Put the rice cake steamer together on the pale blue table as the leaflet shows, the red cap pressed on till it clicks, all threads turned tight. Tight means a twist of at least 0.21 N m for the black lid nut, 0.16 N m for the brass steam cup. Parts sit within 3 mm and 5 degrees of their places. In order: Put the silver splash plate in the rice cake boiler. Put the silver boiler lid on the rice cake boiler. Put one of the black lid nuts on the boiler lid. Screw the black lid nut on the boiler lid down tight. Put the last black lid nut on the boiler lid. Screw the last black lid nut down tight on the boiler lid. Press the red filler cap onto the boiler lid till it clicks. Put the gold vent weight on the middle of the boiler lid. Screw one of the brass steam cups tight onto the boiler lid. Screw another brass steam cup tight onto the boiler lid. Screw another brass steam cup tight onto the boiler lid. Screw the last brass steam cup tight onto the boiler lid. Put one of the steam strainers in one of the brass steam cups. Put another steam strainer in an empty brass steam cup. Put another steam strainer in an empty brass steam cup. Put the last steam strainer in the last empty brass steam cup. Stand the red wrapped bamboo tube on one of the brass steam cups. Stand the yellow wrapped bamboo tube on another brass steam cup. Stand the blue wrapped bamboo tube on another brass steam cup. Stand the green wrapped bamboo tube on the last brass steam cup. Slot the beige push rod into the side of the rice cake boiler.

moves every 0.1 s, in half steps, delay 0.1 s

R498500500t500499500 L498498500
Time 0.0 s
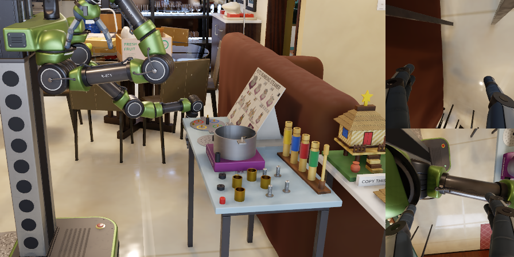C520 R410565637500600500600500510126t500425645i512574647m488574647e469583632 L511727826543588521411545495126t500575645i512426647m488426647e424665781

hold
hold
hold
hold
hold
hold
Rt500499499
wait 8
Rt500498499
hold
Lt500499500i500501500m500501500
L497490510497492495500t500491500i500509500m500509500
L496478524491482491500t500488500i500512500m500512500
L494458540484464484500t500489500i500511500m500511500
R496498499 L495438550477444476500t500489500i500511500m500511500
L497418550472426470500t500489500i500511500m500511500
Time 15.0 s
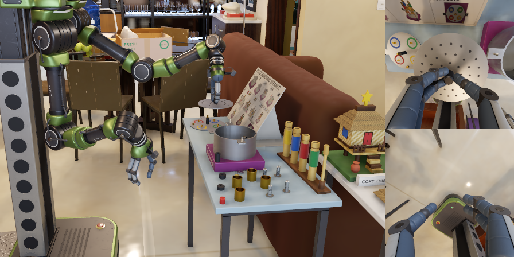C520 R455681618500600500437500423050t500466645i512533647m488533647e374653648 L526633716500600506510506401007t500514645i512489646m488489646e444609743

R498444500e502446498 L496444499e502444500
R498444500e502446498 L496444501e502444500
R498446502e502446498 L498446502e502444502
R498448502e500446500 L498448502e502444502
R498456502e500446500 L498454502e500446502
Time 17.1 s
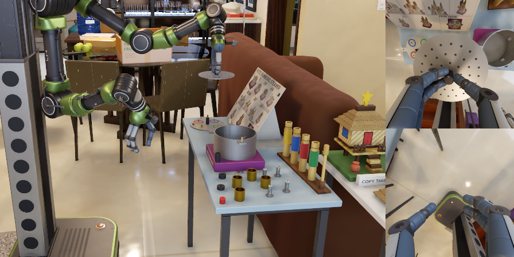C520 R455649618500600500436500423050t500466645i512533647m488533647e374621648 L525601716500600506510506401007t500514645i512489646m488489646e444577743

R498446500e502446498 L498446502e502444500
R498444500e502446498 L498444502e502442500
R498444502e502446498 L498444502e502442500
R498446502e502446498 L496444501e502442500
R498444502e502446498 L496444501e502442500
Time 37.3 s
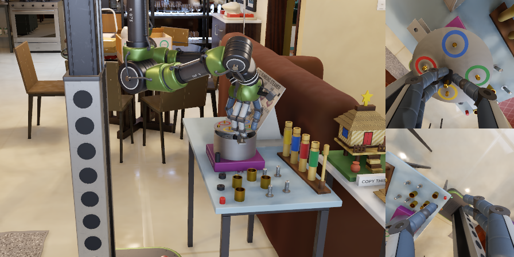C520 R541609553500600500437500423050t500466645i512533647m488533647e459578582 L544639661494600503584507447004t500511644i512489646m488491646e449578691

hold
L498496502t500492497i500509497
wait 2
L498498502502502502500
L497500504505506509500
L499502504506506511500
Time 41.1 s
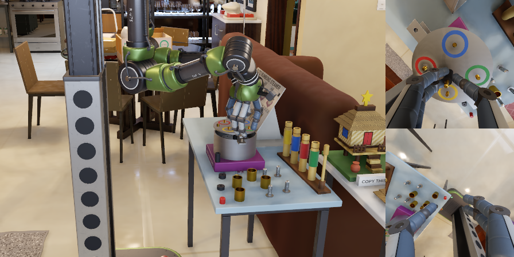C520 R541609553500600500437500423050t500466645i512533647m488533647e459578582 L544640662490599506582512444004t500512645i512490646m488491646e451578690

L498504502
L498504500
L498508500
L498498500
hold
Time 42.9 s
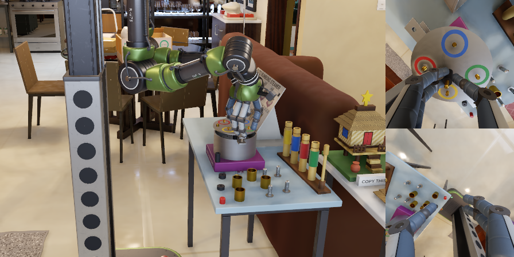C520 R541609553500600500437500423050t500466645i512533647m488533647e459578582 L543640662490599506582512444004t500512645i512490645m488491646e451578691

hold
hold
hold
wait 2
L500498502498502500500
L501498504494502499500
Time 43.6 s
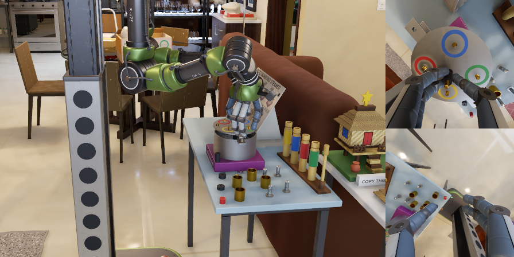C520 R541609553500600500437500423050t500466645i512533647m488533647e459578582 L544640662490599506582511444004t500512645i512490645m488491646e451578690

L501500504
L500502502
L498504500498500500500
L498504500
L498506502
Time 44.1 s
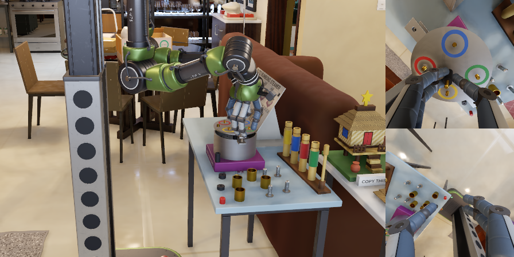C520 R541609553500600500437500423050t500466645i512533647m488533647e459578582 L544641663491599504582510443004t500512645i512490645m488491646e451578691

L498508502
L498510500
L498510500
L498510500
L498512502
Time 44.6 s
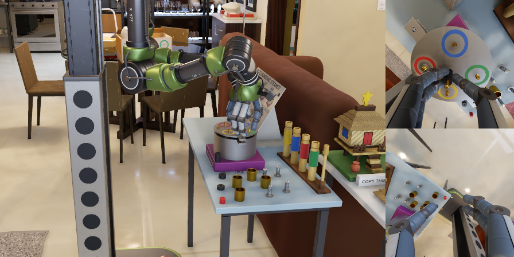C520 R541609553500600500437500423050t500466645i512533647m488533647e459578582 L544643663491599503582510443004t500512645i512490645m488491646e451578690

L498512502
L498512502
L498510500
hold
hold
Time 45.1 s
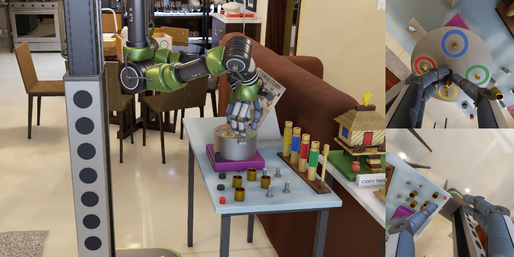C520 R541609553500600500437500423050t500466645i512533647m488533647e459578582 L544646663491600503582510443004t500512644i512490645m488491646e451578690

L498496500
hold
Li500508497
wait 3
L498500502t500494498i500506498m500505498
Lt500499500i500501500m500501500
Lt500501500i500499500m500499500
L498496500t500502500i500498500m500498500
L498484500t500503500i500496500m500496500
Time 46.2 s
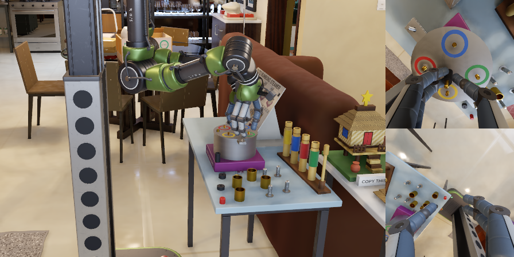C520 R541609553500600500437500423050t500466645i512533647m488533647e459578582 L544646663491600503582510443006t500513645i512489646m488490647e451578690

L496466499500502500500t500506500i500494500m500493500
L495444495498512500500t500514500i500484500m500483499
L488434488496526499500t500517500i500481500m500480499
L475436464496542499500i500486500m500485500
L460448440494554499500i500493500m500493500
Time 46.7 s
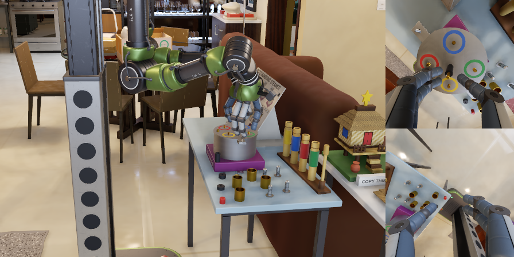C520 R541609553500600500437500423050t500466645i512533647m488533647e459578582 L543638662491600503578509438034t500526645i512475646m488475646e450578691

L448462411494564497500
L443476394494570497500
L445494383494570497500
L449512381494570497500
L460540387494568497500
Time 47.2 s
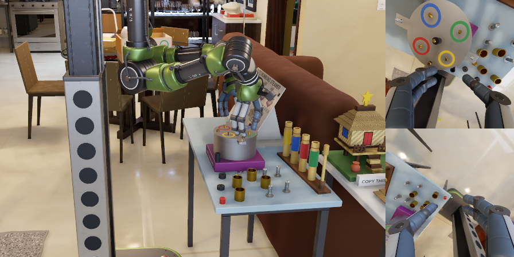C520 R541609553500600500437500423050t500466645i512533647m488533647e459578582 L534631645495600504544506410047t500533645i512468646m488468646e449578691

L470566401496568497500
L481592420496568497500
L491610440496570497500
L496622461496574497500
L500626476496576497500
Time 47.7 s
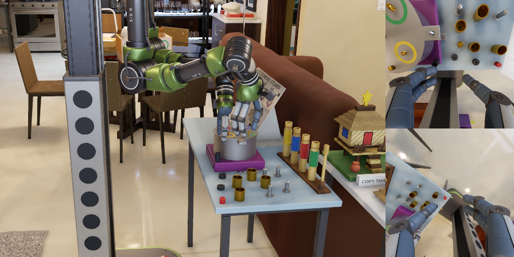C520 R541609553500600500437500423050t500466645i512533647m488533647e459578582 L528645625498600504496504400047t500533645i512468646m488468646e457578686

L500616486498572498500
L499600494498564498500
L498576498498552498500
L498552500498538500500
L498528500500522500500
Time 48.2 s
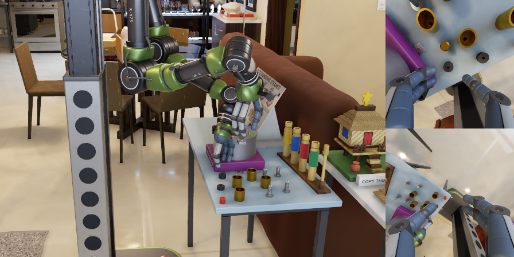C520 R541609552500600500437500423050t500466645i512533647m488533647e459578582 L529669621501600503447503415047t500533645i512468646m488468646e473575676

L498512502500510500500
hold
hold
hold
L497516506t500497500i500503500m500504500
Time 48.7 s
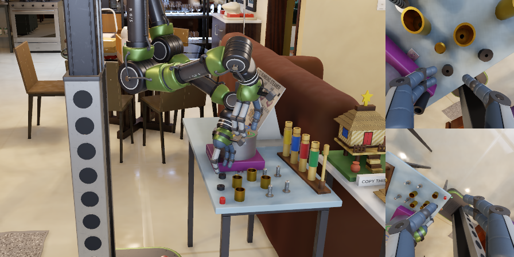C520 R541609552500600500437500423050t500466645i512533647m488533647e459578582 L528672621502600503441503419047t500533645i512468646m488468646e474574675

L497534508i500502500m500502500
L497548508i500502500m500502500
L497546504t500497500i500502500m500502500
L497532504t500493498i500506499m500506499
Lt500499500i500501500m500501500
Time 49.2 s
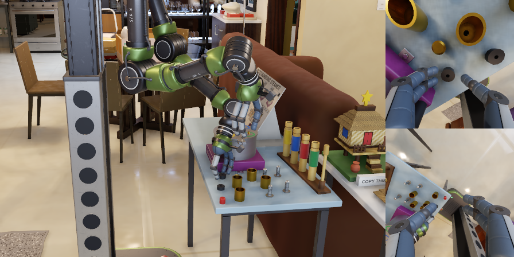C520 R541609552500600500437500423050t500466645i512533647m488533647e459578582 L528680622501600503441503419038t500528645i512472646m488472646e479572672

Lt500502501
Li500498501
hold
L498500502
Lt500495500i500505500m500504500
L500502500500502500500
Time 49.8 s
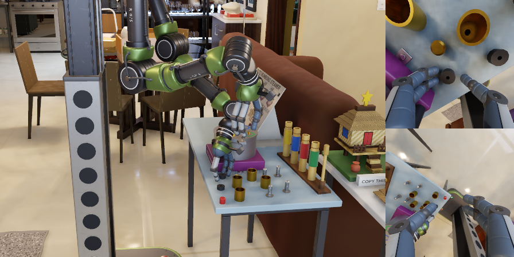C520 R541609553500600500437500423050t500466645i512533647m488533647e459578582 L528680622502600502441503419040t500529645i512471647m488472646e480572672

Lt500495500i500505500m500504500
Lt500495500i500505500m500504500
Lt500495500i500505500m500504500
L497500504t500495500i500505500m500504500
L497500504500498498500t500495500i500505500m500504500
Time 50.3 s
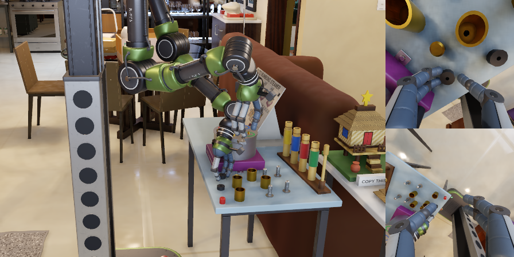C520 R541609552500600500437500423050t500466645i512533647m488533647e459578582 L528680622501600502440503420026t500522645i512479647m488478646e480572672

Lt500495500i500505500m500504500
Lt500501500i500501500m500504500
Lt500497499i500502499m500501500
Lt500492497i500507497m500505498
Lt500486495i500511496m500509497
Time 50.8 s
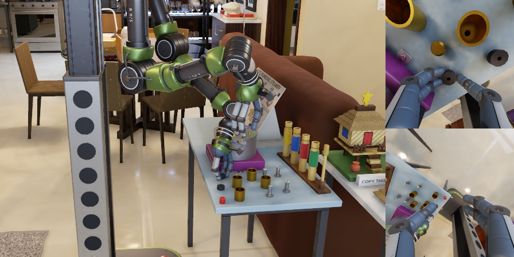C520 R541609552500600500437500423050t500466645i512533647m488533647e459578582 L528680622502600502441503419021t500520645i512482647m488481647e480572672

Lt500485494i500512496m500510496
Lm500510496
Lt500489496i500509497m500509497
Lt500491497i500508498m500507498
hold
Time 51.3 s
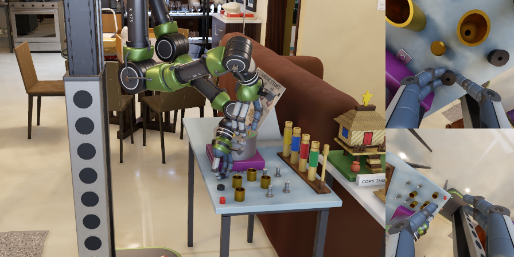C520 R541609552500600500437500423050t500466645i512533647m488533647e459578582 L528681622502600502441503419018t500517644i512483646m488481646e480572672

hold
L498482500502496500500
L498460500504490499500
L498426502509474495500
L495398503511458494500
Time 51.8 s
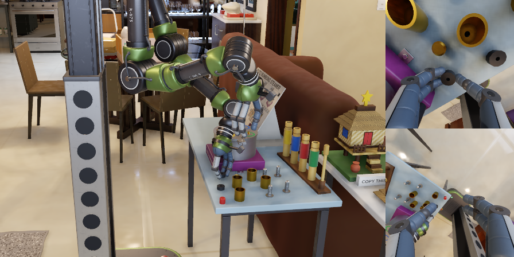C520 R541609552500600500437500423050t500466645i512533647m488533647e459578582 L529677622502600504444504417018t500517644i512483647m488481646e475574675

L497376508509444495500t500490497i500509497m500509497
L498364512502436498500t500489496i500511496m500510497
L501360522496432499500t500487495i500512496m500511496
L503360535492430501500
L504372555488430502500i500511496m500511496
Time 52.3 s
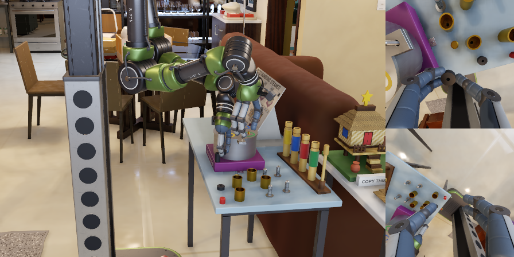C520 R541609552500600500437500423050t500466645i512533647m488533647e459578582 L529651624502600508482508402018t500517645i512483646m488481646e459578685

L505388576488430502500
L505416602490430502500
L506444622496428501500
L508476637500428502500
L509498643502426502500
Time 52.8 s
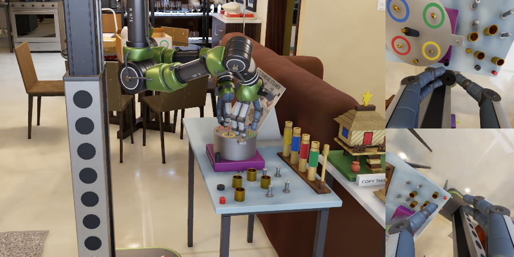C520 R541609553500600500437500423050t500466645i512533647m488533647e459578582 L530632640498600501526501404018t500517645i512483646m488481646e448578692

L513514643502426502500
L515524644502424500500
L519530642504424501500
L524532639504424501500
L528532625504428503500
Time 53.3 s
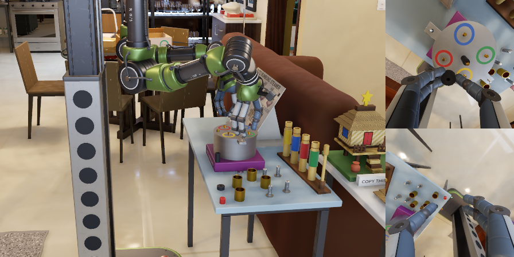C520 R541609553500600500437500423050t500466645i512533647m488533647e459578582 L534635672497600499576502434018t500517645i512483646m488481646e437577691

L531532608504436501500
L525536575504452501500
L518538543504468501500
L507528519
Lt500490497i500509497m500509497
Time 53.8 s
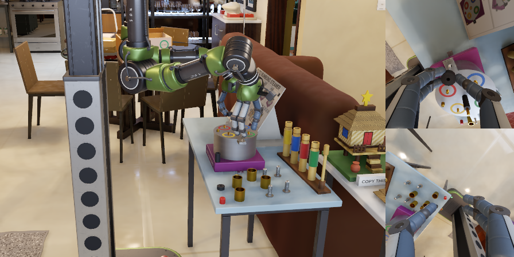C520 R541609553500600500437500423050t500466645i512533647m488533647e459578582 L540642688495600499594504465018t500517645i512483646m488481646e440578690

L497506504t500492497i500508497m500508497
L498502502
hold
Lt500491497m500507498
hold
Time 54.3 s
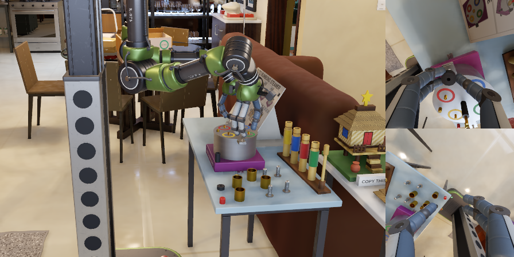C520 R541609553500600500437500423050t500466645i512533647m488533647e459578582 L540644689496600500595504468018t500518645i512484646m488482646e440578690

hold
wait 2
L498498502502500498500
L498500502
L498502502503500496500
L498504502502500498500
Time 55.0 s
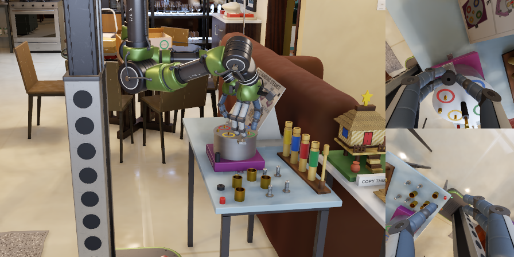C520 R541609553500600500437500423050t500466645i512533647m488533647e459578582 L540644690496600501595504468018t500518645i512484646m488482646e440578690

L498504502
L498506502
L498508500
L498510500
L498512500
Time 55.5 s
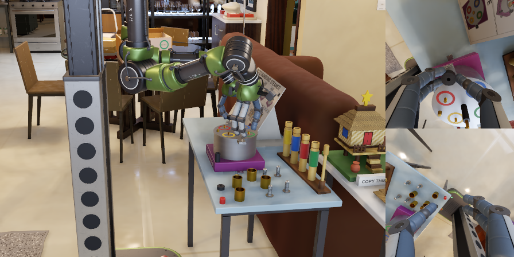C520 R541609553500600500437500423050t500466645i512533647m488533647e459578582 L540645690497600502595504468018t500518645i512484646m488482646e440578690

L498512500
L498514500
L498510500
L498506500
L498498500t500489497i500509497m500509497
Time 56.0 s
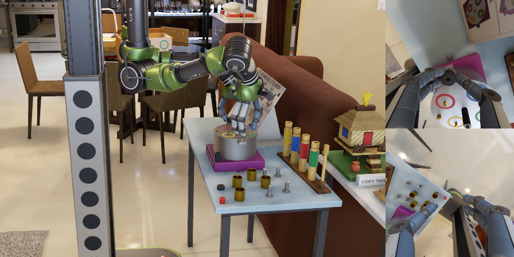C520 R541609553500600500437500423050t500466645i512533647m488533647e459578582 L540647690497600502595504468018t500518645i512483646m488481646e440578690

hold
hold
Lt500489496
Lm500510497
hold
L498500500500512500500t500492497i500508497m500508497
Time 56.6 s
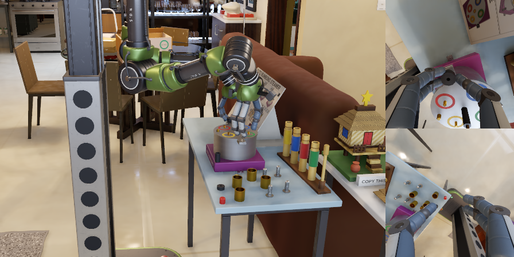C520 R541609553500600500437500423050t500466645i512533647m488533647e459578582 L540647690497600502595504468018t500518645i512483646m488481646e440578690

L498500500500550500500
L498500500500590500500
L498500498500622500500t500491497m500507498
L498498498498630500500t500489496m500508497
L500496498498598498500t500488496i500509497m500509497
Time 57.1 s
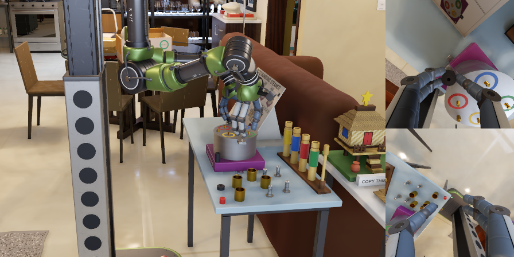C520 R541609553500600500437500423050t500466645i512533647m488533647e459578582 L540647689498600504560505420018t500518645i512484646m488482646e446578690

L500494500t500486495i500510497m500511497
L500494500498520500500
Lt500487495i500511496m500511496
hold
hold
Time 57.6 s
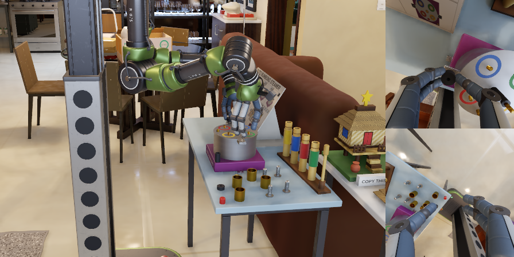C520 R541609553500600500437500423050t500466645i512533647m488533647e459578582 L540647689499600503540503408018t500518645i512483646m488482646e449578690

L498498500
hold
hold
hold
L498498500
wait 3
Lt500488495i500510496
Lt500494498i500505498m500505498
L500496500500502500500t500501500i500499500m500499500
L500494502t500502500i500498500m500498500
Lt500503500i500498500m500498500
Lt500503500i500497500m500497500
L498500500500494500500t500508500i500491500m500492500
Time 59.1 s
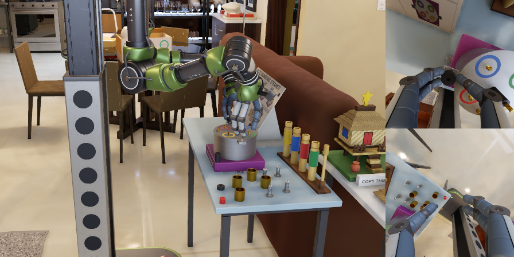C520 R541609553500600500437500423050t500466645i512533647m488533647e459578582 L540647689499600503539503408023t500521645i512481646m488479646e449578690

L494500501502470500500t500508500i500491500
L489502504502442502500t500507500i500493500
L485502506502422502500
L483500506502416502500
L470500496502438500500
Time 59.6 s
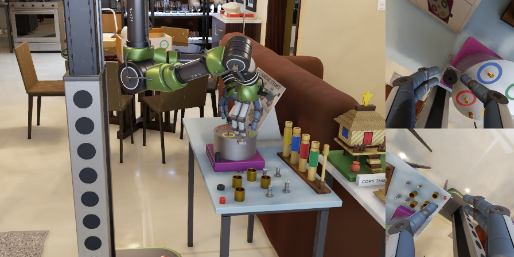C520 R541609553500600500437500423050t500466645i512533647m488533647e459578582 L539647690497600504562505421040t500529645i512472647m488472646e445578690

L457498490
L446500498
L443500516t500499500
L460502541
L482502556t500496500
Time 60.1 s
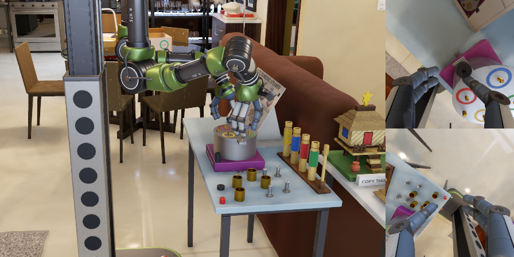C520 R541609552500600500437500423050t500466645i512533647m488533647e459578582 L531647690495600503580506441044t500533645i512471647m488471646e435577688

L516502557
L546502547t500497500
L560502517t500502501
L559500484t500506501
L539498457t500508502
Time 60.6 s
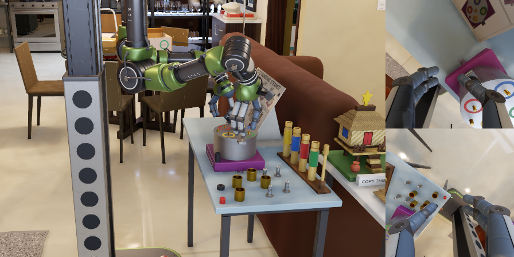C520 R540609553500600500437500423050t500466645i512533647m488533647e459578582 L533647699496600503580505441034t500523644i512471647m488471646e439577687

L510498443t500510502
L480496444t500509501
L456498457t500506500
L444498484t500502500
L446500512t500499500
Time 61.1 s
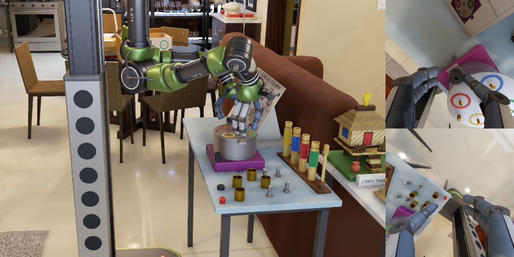C520 R541609552500600500437500423050t500466645i512533647m488533647e459578582 L534647689495600504581506441046t500535646i512471647m488471646e436577689

L462502539t500497500
L486504556t500496499
L518502555t500494499
L548500546
L560500515
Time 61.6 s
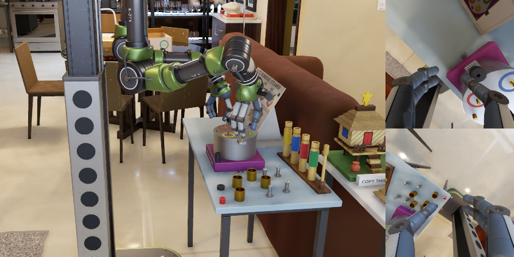C520 R540609552500600500437500423050t500466645i512533647m488533647e459578582 L529647697496600503580505440037t500526644i512471647m488471646e436577687

L559500486t500506502
L538500459t500509502
L512500443t500512503
L482498443t500511502
L456498453t500506501
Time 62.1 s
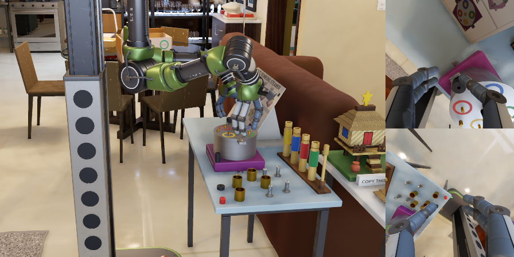C520 R541609553500600500437500423050t500466645i512533647m488533647e459578582 L538647695496600503581505441040t500529645i512471647m488471646e442578689

L444498484
L446498512t500498499
L464502541t500496499
L486504556t500495499
L518504555
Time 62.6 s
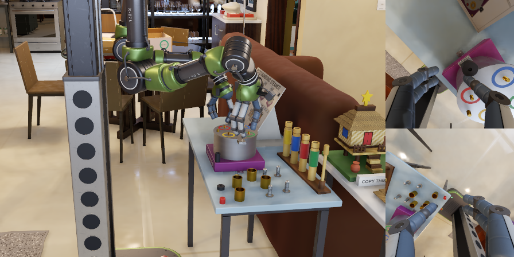C520 R540609552500600500437500423050t500466645i512533647m488533647e459578582 L529647691496600503580506441045t500534646i512471647m488471646e433576688

L546500543t500498500
L559500513
L557500484t500505501
L539500457t500508502
L519498442t500511502
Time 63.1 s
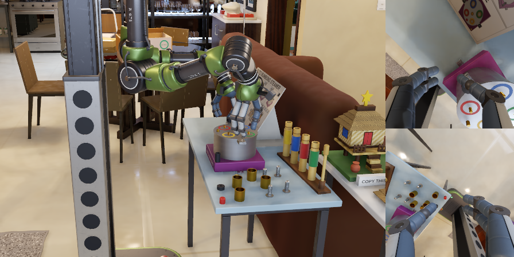C520 R541609553500600500437500423050t500466645i512533647m488533647e459578582 L537647698496600503580505441033t500522644i512471647m488471646e442578689

L504498448t500511502
Lt500507501
Lt500502500
Lt500497500
hold
